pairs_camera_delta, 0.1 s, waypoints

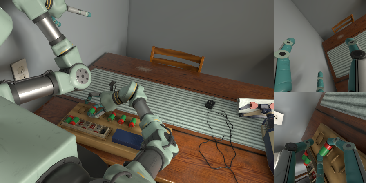R -212 71 952, -83 28 48, 47 82 33, 46, tips 0 -29 147, 28 15 147, -28 15 147. L -270 -331 831, 24 -22 94, 93 33 -16, 142, tips 0 82 147, 71 -41 147, -71 -41 147. Camera 675, 9 -83 -55

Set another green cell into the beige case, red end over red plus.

R: position x=+0 y=-6 z=-3 grip=-43 thumb thumb_x=+0 thumb_y=+15 thumb_z=-7 index index_x=-22 index_y=-12 index_z=-10 middle middle_x=+22 middle_y=-12 middle_z=-10 | L: position x=+0 y=+0 z=+0 rotation rx=+0.1 ry=+0.0 rz=+0.0
